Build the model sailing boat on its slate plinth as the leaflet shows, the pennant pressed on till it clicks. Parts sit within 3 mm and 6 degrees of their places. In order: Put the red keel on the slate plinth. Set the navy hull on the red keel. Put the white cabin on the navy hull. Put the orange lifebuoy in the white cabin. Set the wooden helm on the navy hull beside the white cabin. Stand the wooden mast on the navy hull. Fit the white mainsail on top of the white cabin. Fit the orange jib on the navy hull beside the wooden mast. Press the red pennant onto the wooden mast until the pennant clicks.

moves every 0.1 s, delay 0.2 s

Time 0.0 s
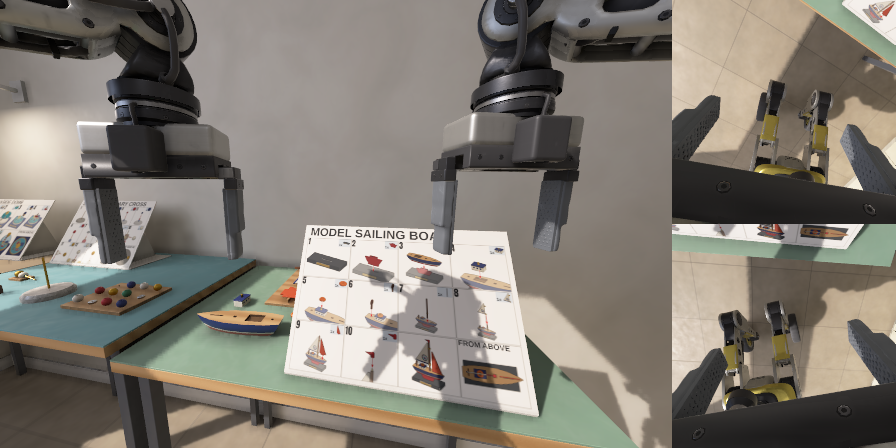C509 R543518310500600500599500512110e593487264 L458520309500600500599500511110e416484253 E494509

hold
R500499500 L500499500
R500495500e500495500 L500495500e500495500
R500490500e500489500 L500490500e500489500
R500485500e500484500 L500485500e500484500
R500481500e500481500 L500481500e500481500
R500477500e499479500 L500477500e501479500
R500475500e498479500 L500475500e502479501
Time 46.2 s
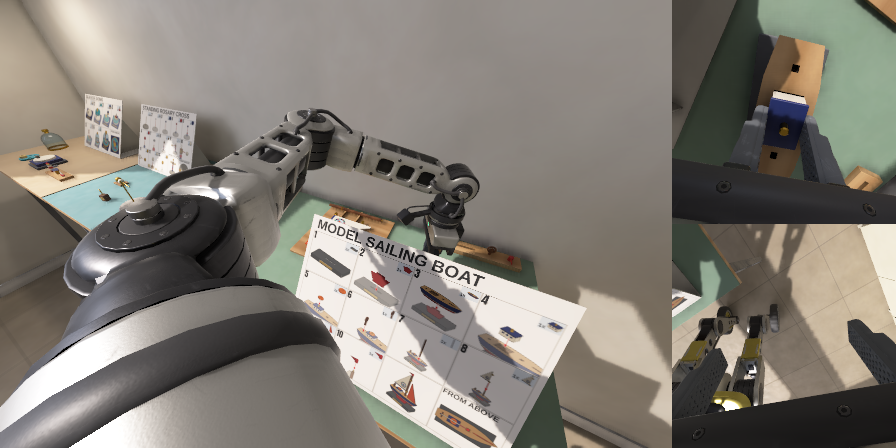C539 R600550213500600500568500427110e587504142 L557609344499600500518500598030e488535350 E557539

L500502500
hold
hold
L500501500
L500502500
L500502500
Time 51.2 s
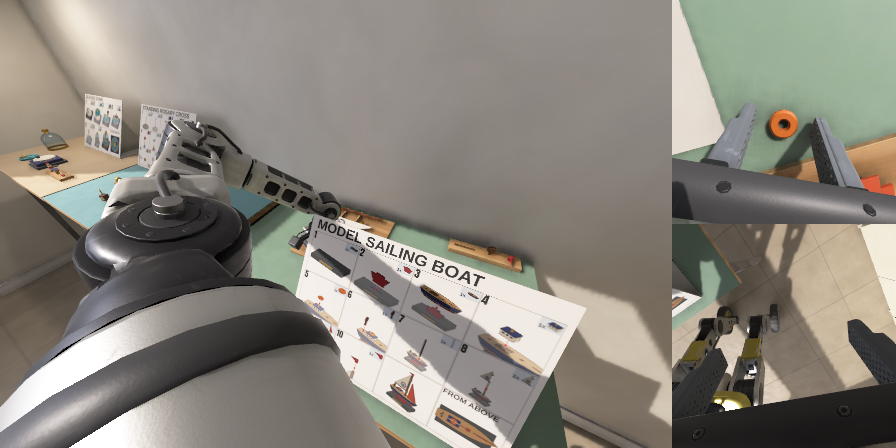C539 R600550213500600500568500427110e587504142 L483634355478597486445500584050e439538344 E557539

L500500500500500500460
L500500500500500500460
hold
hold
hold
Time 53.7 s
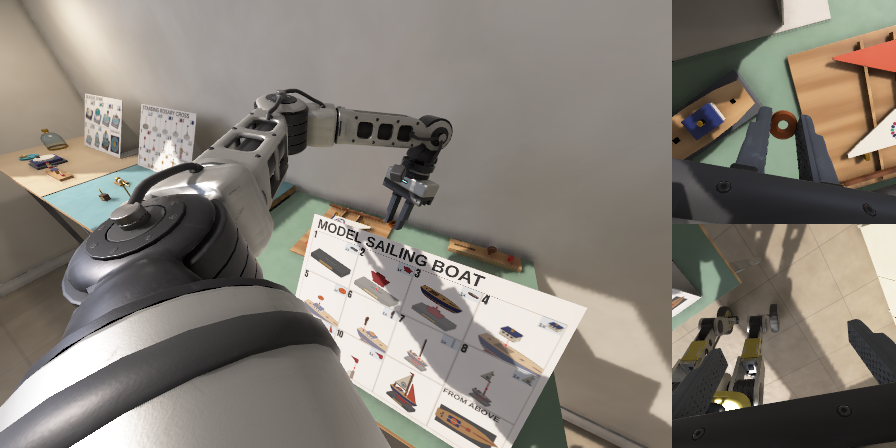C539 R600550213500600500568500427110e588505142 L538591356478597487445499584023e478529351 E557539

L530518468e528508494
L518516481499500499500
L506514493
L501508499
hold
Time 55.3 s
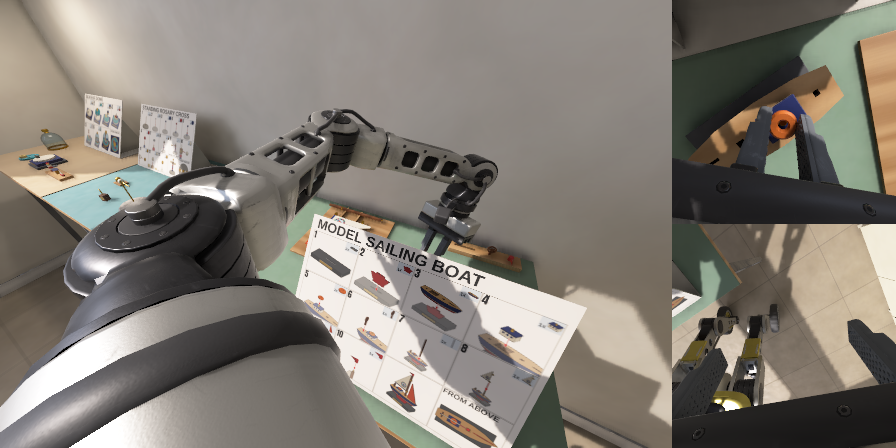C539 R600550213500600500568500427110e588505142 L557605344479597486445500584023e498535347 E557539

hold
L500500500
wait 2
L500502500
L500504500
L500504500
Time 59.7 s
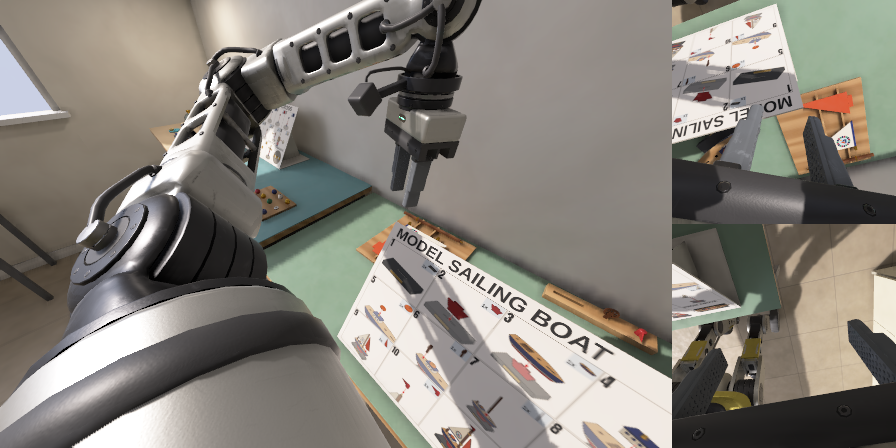C539 R600550213500600500568500427110e588505143 L527550326500600500481500598038e462518349 E557539

B500500581
L500500500 B500500581
B500500580
B500500578
B500500575
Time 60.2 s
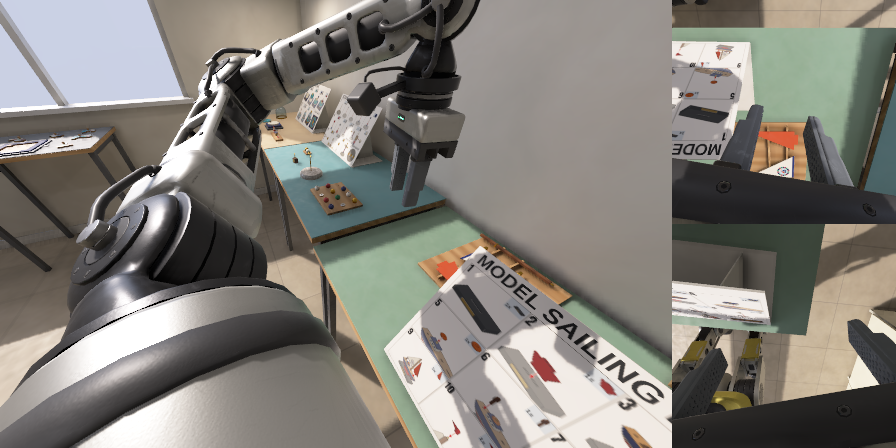C539 R600550213500600500568500427110e588504143 L527550327500600500481500598038e462518349 E557539

B500500572
B500500568
B500500563
B500500557
R500500499 B500500550
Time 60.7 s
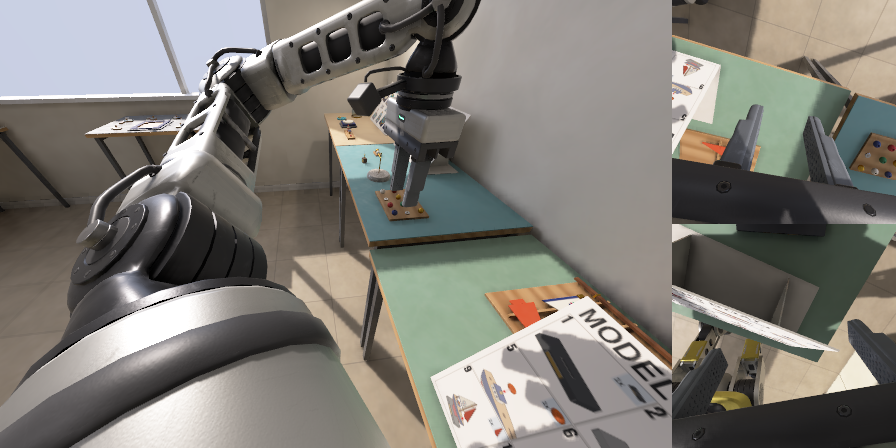C539 R600550213500600500568500427110e588504143 L527550327500600500481500598038e462518349 E557539

B500500543
L501500499 B500500536
B500500528
B500500520
R500500499 B500500512
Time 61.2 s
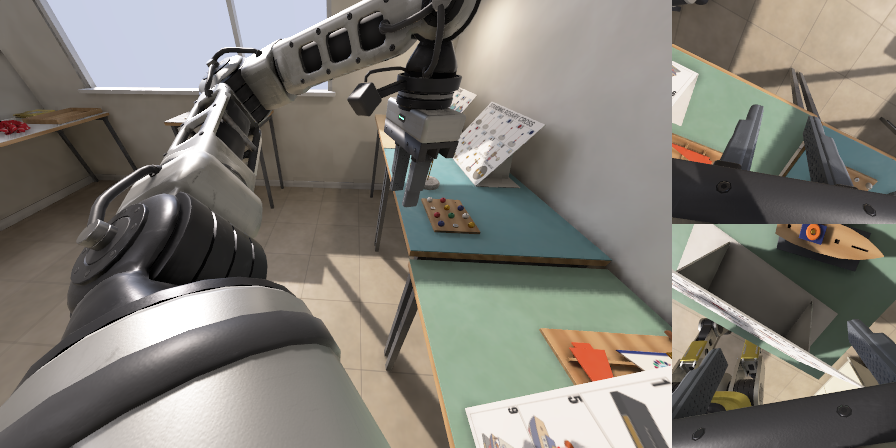C539 R600550213500600500568500427110e588505143 L527550326500600500481500598038e463518349 E557539

L501500500
hold
hold
hold
hold
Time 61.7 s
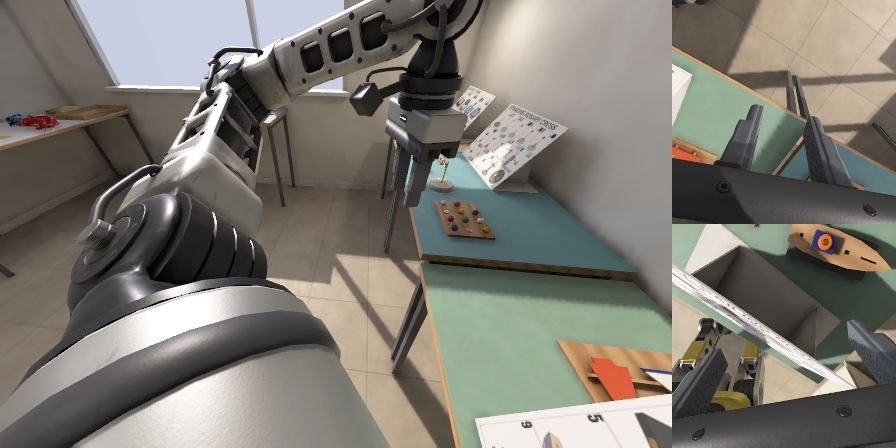C539 R600550213500600500568500427110e588505142 L528550326500600500481500598038e463518349 E557539

E492500
E474500
E448500
E420500
E393500
E370499
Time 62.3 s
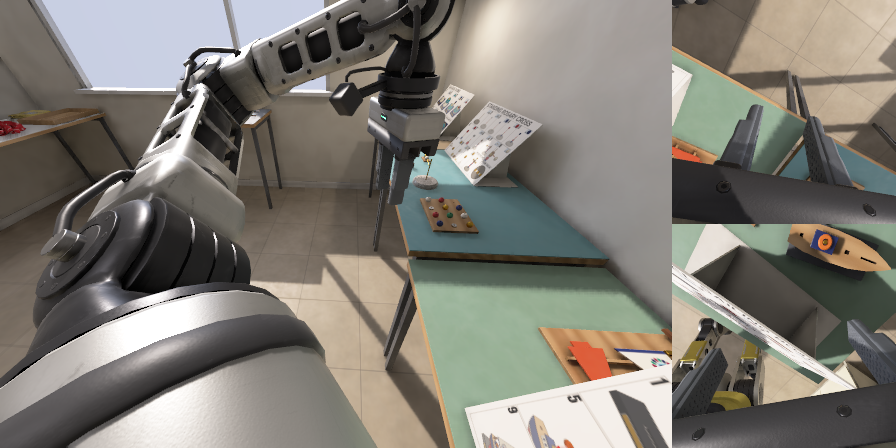C539 R602550227500600500578500437110e599505155 L514550329500600500468500595038e447518343 E550539

E351499
E339500
E332500
E333500
E340500
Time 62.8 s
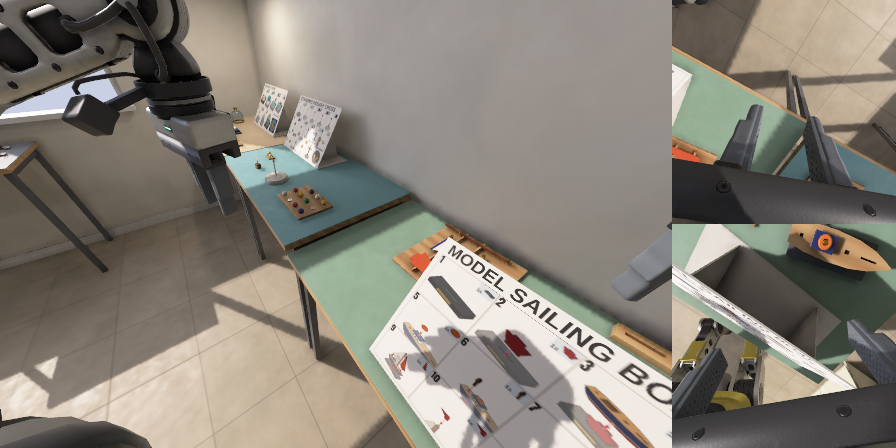C539 R582550289500600500600500498110e623505231 L449550316500600500416500555038e388518285 E512539

E353500
E371500
E395500
E423500
E453500
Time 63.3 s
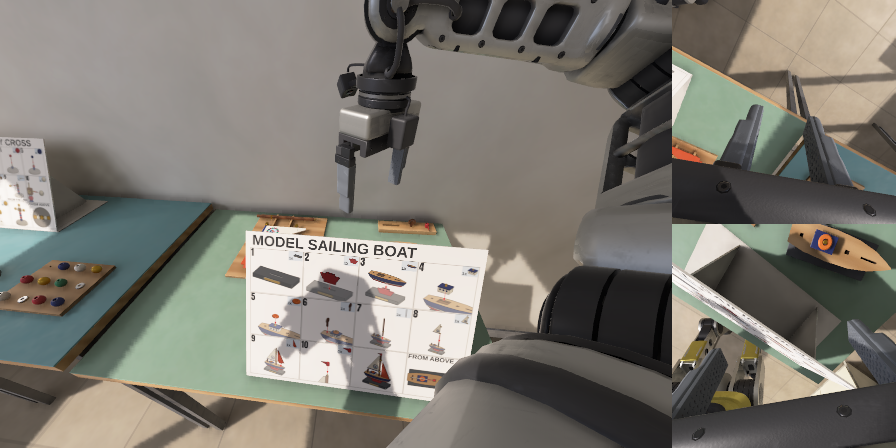C539 R508550329500600500567500574110e580505323 L401550247500600500404500473038e384518181 E463539

hold
hold
hold
hold
hold
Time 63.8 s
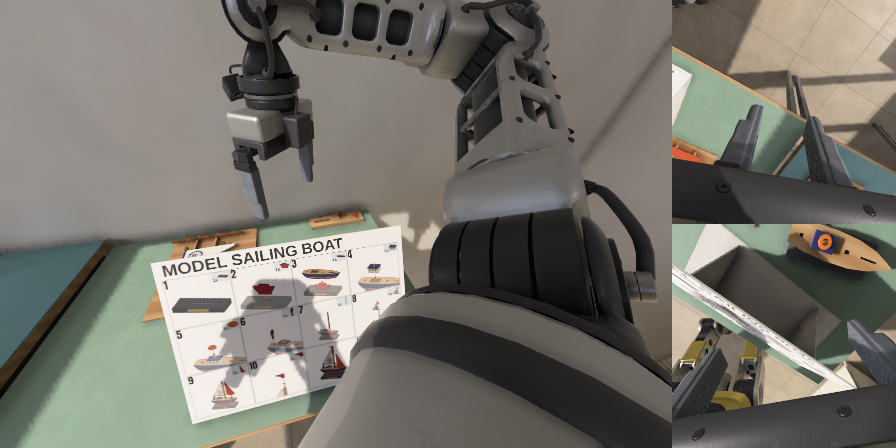C539 R481550328500600500544500590110e551505341 L400550219500600500415500448038e402518151 E447539

hold
R501503505500501500460
R503508511501503501460
R505516521501505502460
R507522530501508503475
R508528538502510504500
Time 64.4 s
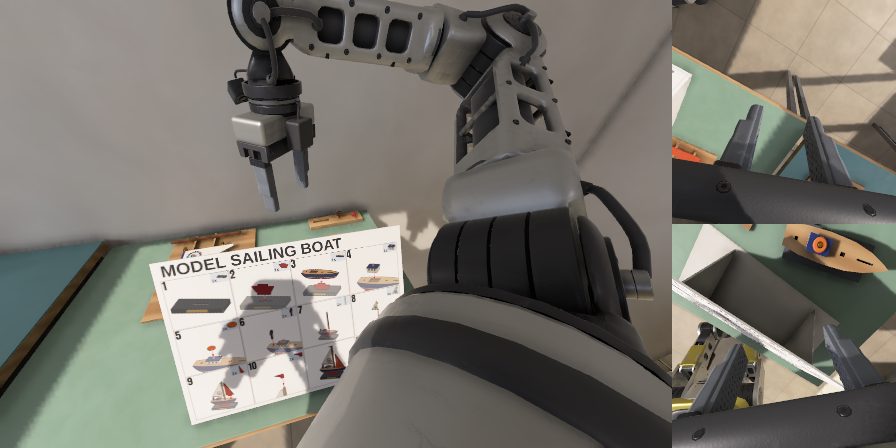C539 R481552331499600501547500589070e552507341 L400550219500600500415500447038e402518151 E446539

R509531544503511504500
R510533546503512504500e516532501
R511534547504512504500
R511534548504512504500
R511533547504512504500
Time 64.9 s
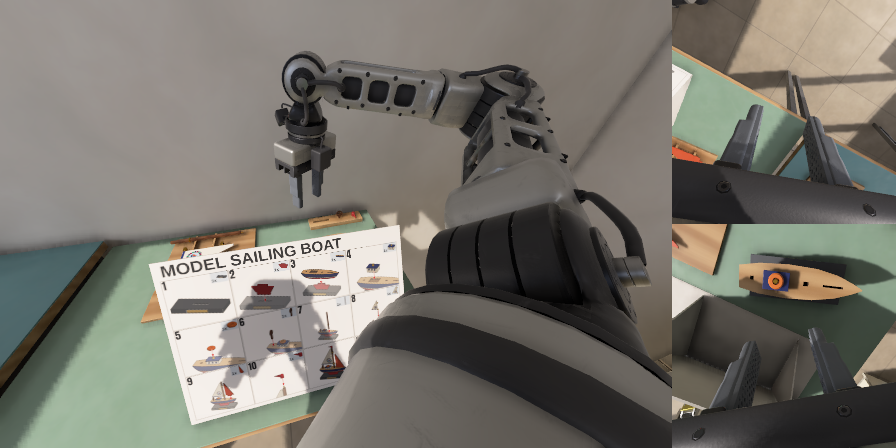C539 R486569354492600506563501577045e561521343 L400550219500600500415500447038e402518151 E446539

R511533547504513503500
R511533547505513503500
R511533547505512504500
R511533548505512504500
R510533548505512503500
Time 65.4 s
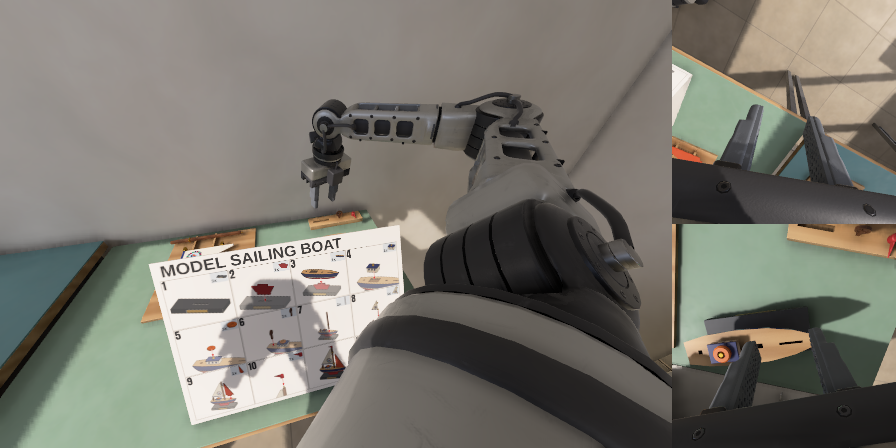C539 R492587380489598515580500560045e565529342 L400550219500600500415500447038e402518151 E446539

R510533547505512502500
R510533548505512502500e481507509
R510532547505512503500
R509529542505511503500
R506523535505509502500
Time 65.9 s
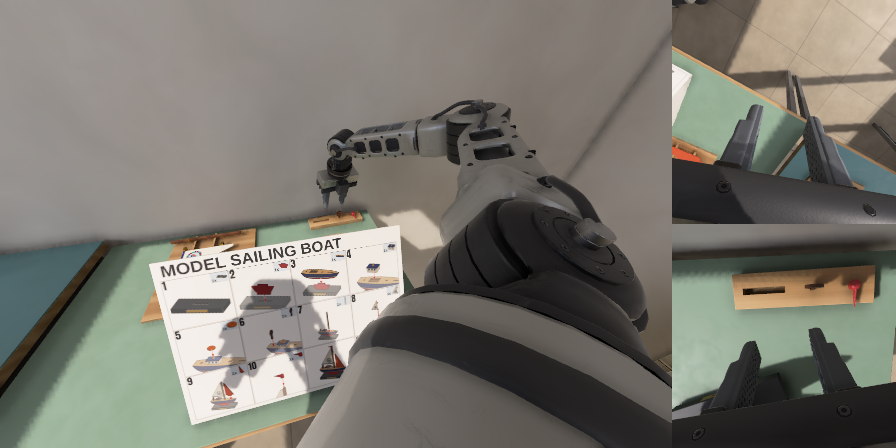C539 R500608408489596527592500539045e555532346 L400550219500600500415500447038e402518151 E446539

R504516524503506501500
R501509515502503501500
R500504508
hold
R499500500500501500500
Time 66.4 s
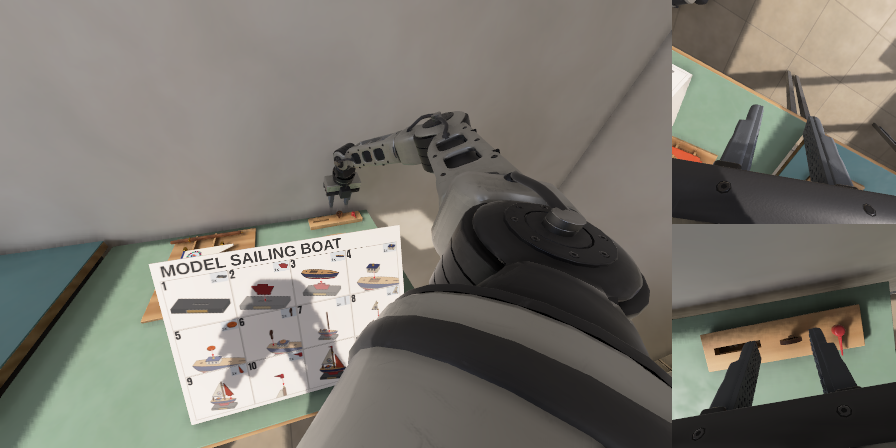C539 R502616420490594533596500529045e547536348 L400550219500600500415500447038e402518151 E446539

hold
hold
R502505498500501500500
R504510496500502500500
R504515497
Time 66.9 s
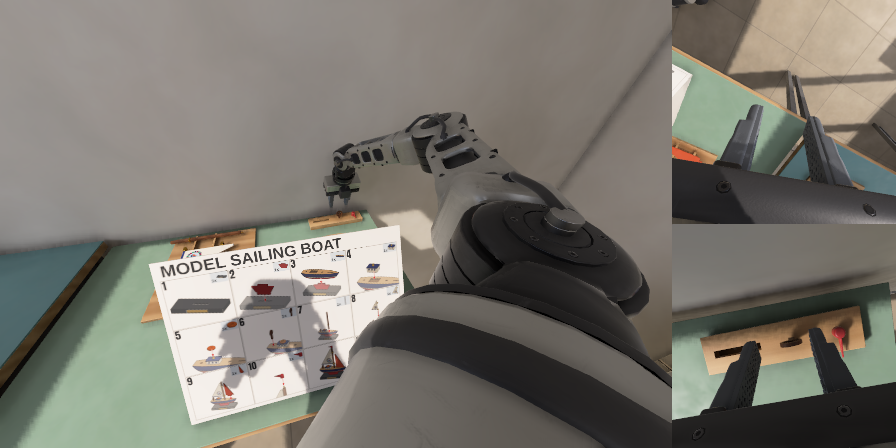C539 R502616420490594533596500528045e546536348 L400550219500600500415500447038e402518151 E446539

R501517499
R500517499
R500515500
R500511500
R500507500
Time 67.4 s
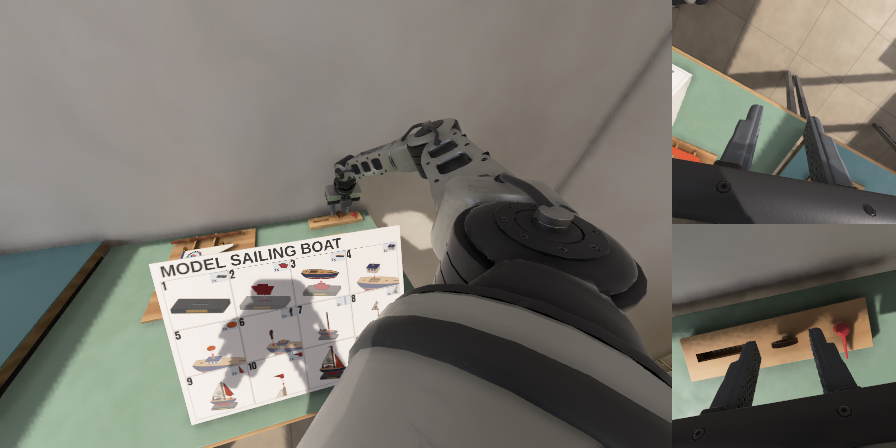C539 R504625419491594533596500527045e545539348 L400550219500600500415500447038e402518151 E446539

hold
hold
R500500500500500500460
R500500500500500500460
R500500500500500500470
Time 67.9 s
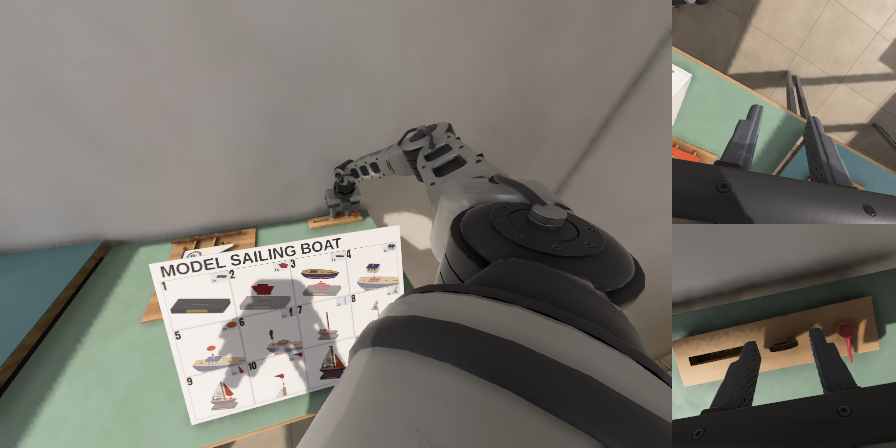C539 R503627419491594533596500527044e544540349 L400550219500600500415500447038e402518151 E446539

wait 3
R500497500
R500493500
R500488500
R500482499500501500500
R497476494500504500500
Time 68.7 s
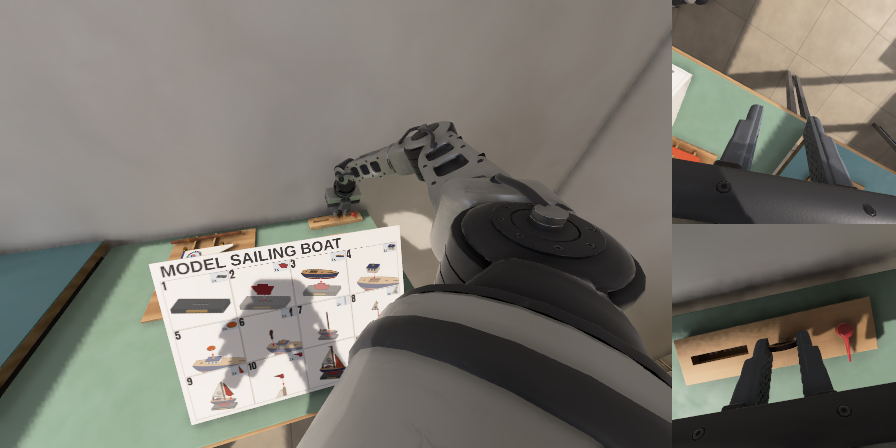C539 R504626419491594533596500527023e544540348 L400550219500600500415500447038e402518151 E446539

R493472487500508500500
R487467476500514500500
R482464466500520500500
R480463462500523500500
R479465461499523500500e497486500
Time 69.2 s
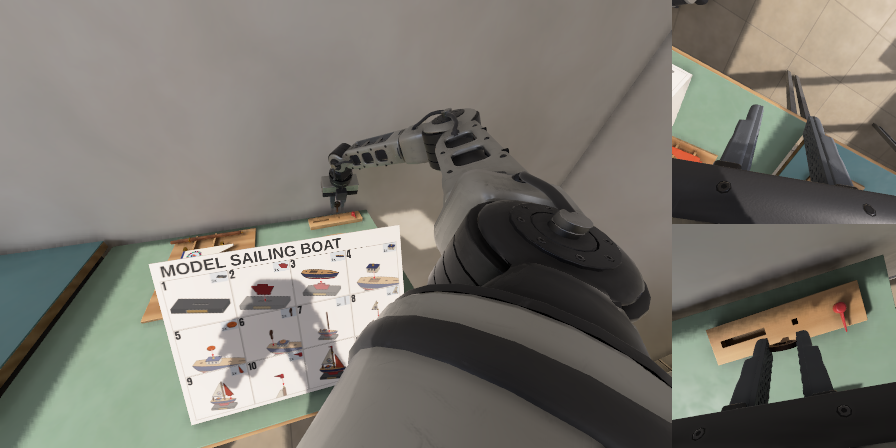C539 R500612413495594534599500514023e551533347 L400550219500600500415500447038e402518151 E446539

R478471459499523500500
R477477456499523499500
R476483453499523499500
R474488452499523500500
R473494450499523500500e470488503
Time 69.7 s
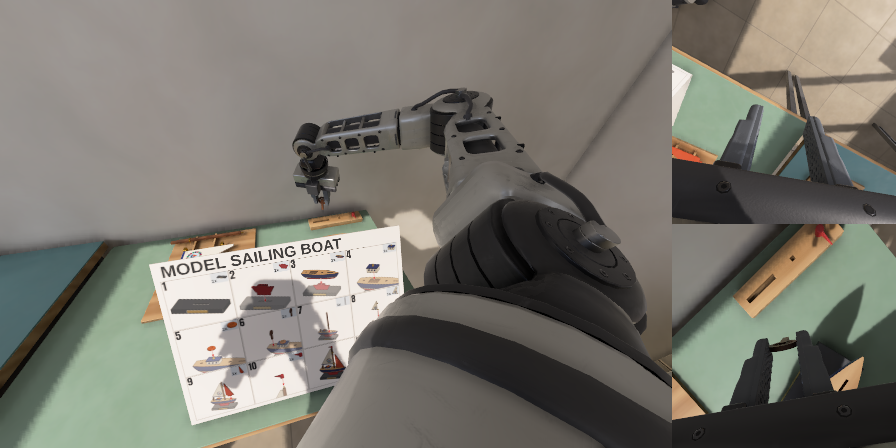C539 R489595391510594533596500471023e549527347 L400550219500600500415500447038e402518151 E446539

R473499449499523500500
R473500449500523500500
R474503450500523500500
R481515462500522500500
R488527477499520500500
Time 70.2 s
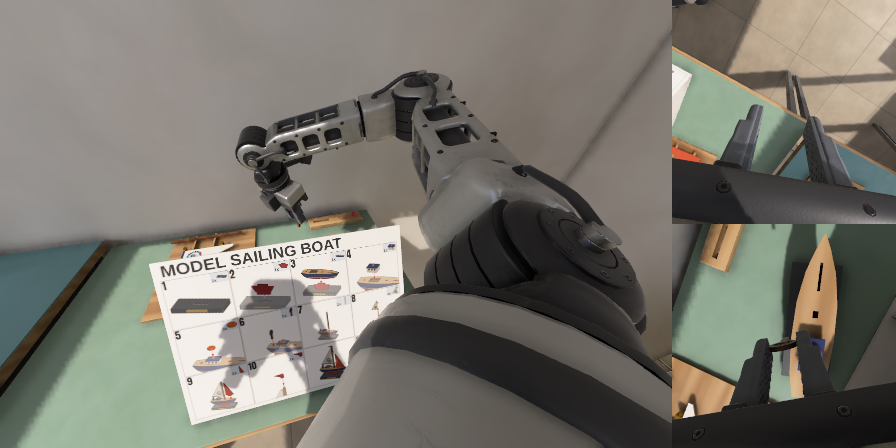C539 R474591363523594526575500434023e532522349 L400550219500600500415500447038e402518151 E446539

R495527490499512501500
R499518498500504501500
R500509500
hold
hold
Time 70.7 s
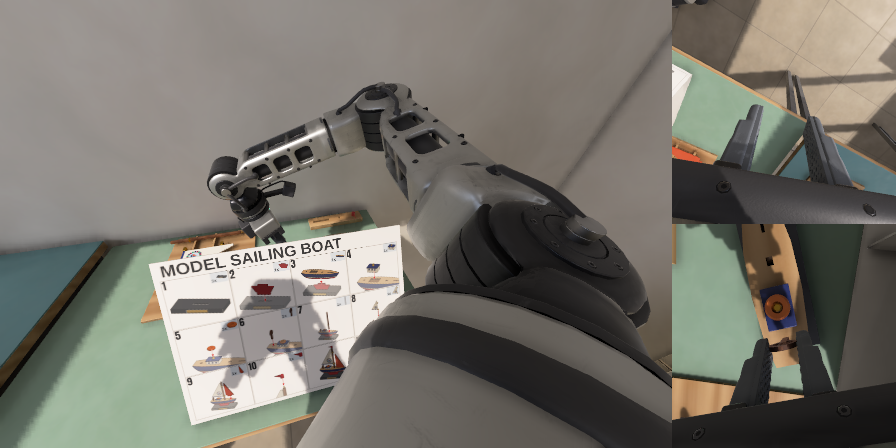C539 R468601351529594518554500416023e520526348 L400549219500600500415500447038e402518151 E446539

hold
R498502499
R496505498501501500500
R495507497
R496507498
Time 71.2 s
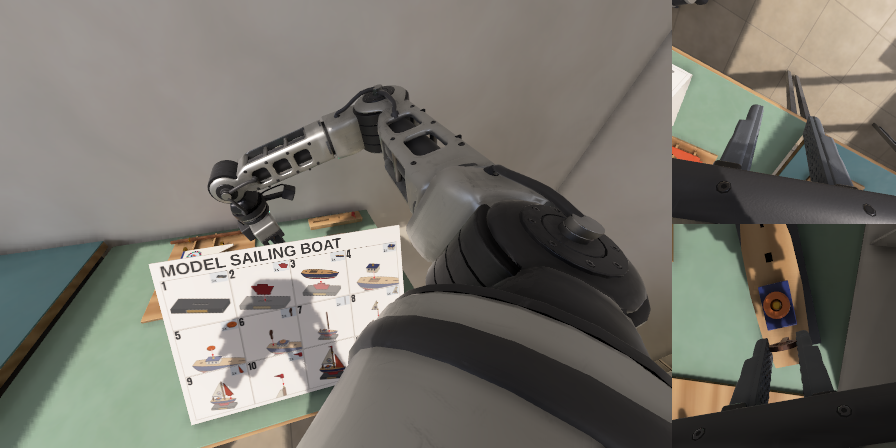C539 R467603351529594519554500416023e520526348 L400549219500600500415500447038e402518151 E446539

R497506499
R499506500
R500505500
R500504500
hold
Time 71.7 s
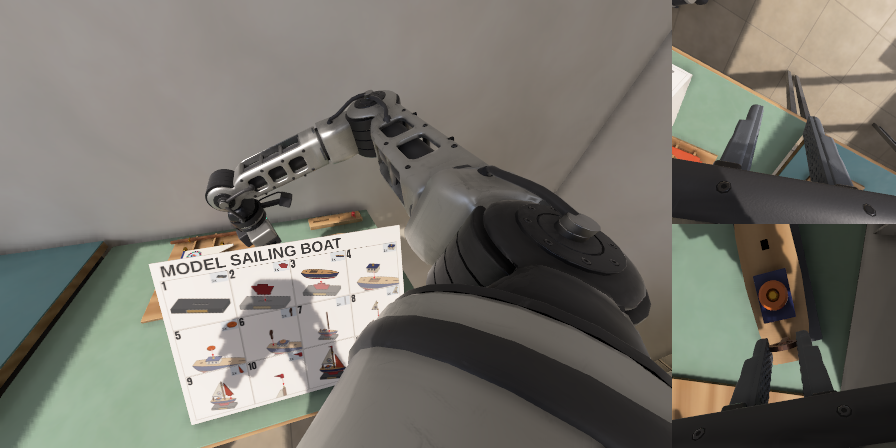C539 R466606350529594519553501415023e517528348 L400550219500600500415500447038e402518151 E446539

hold
hold
R502502501500500500500
R503501502
R503501502
R503502501
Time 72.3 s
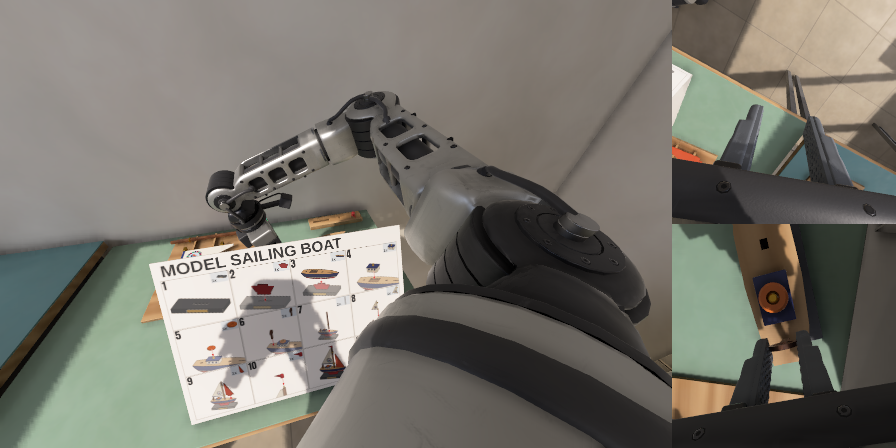C539 R466607350528594519553501415023e517528348 L400550219500600500415500447038e402518151 E446539

R502502500
R501502499
R500502498
R499502499
R499501500
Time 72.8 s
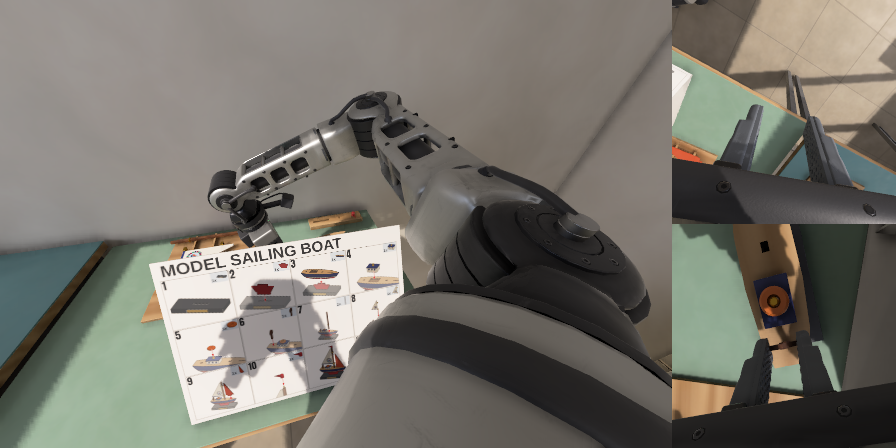C539 R466607351528594519553501415023e517528348 L400550219500600500415500447038e402518151 E446539

R499500500
R499500500
R500500501
hold
hold
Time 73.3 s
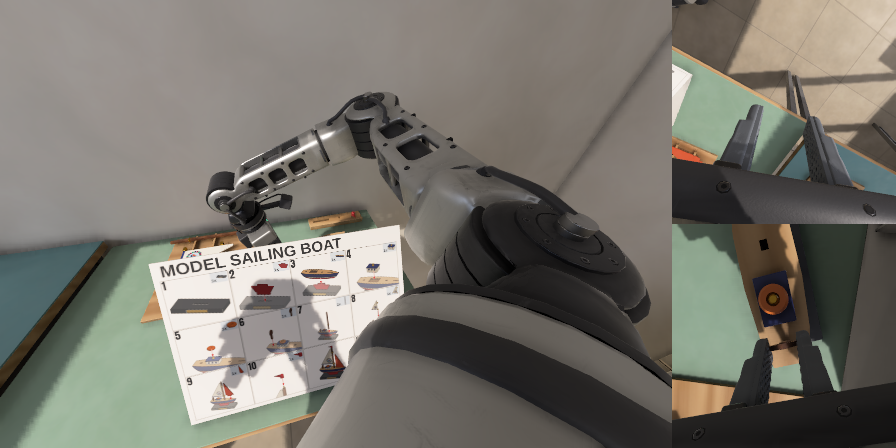C539 R466607350529594519553501415023e517529348 L400549219500600500415500447038e402518151 E446539

hold
R500499499501500499500
R500499500502500497500e492496498
R500499500503500496500
R500499500503500496500
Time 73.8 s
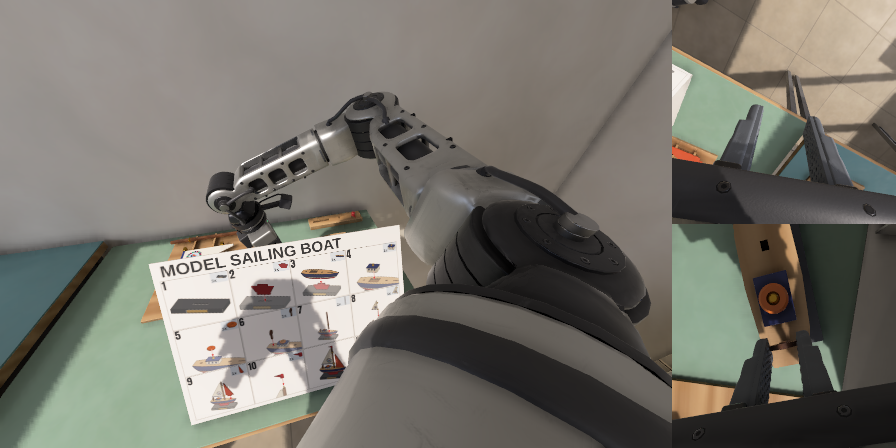C539 R466607350530593520553501415023e516529348 L400549219500600500415500447038e402518151 E446539

R500500500502500496500
R500500500502500496500
hold
hold
hold
